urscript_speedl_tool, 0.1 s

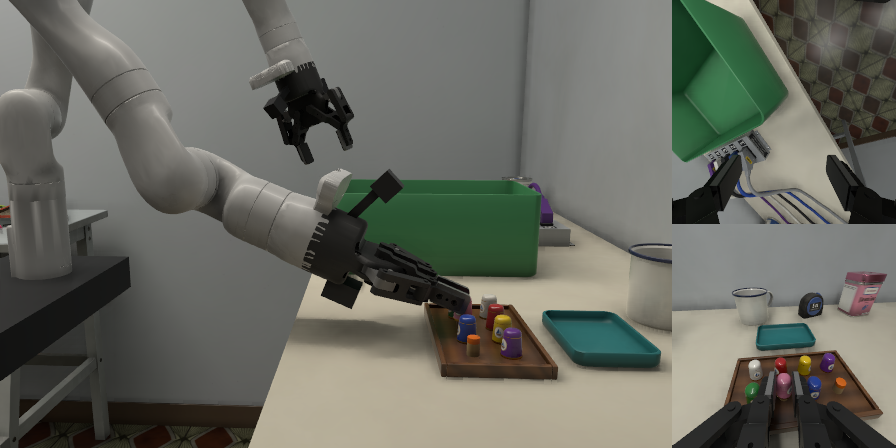R 114 186 598, 92 37 -16, -17 0 -98, 17. L -17 66 1046, 38 93 -1, -75 31 59, 85. Camera 232, 0 19 98, 100 0 0

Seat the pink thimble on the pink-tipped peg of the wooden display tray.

speedl(in_tool([-0.023, -0.003, 0.009, 0.00, 0.00, 0.00]), a=5) # right
rq_move(222) # right
speedl(in_tool([0.000, 0.000, 0.000, 0.00, 0.00, 0.00]), a=5) # left
rq_move(0) # left
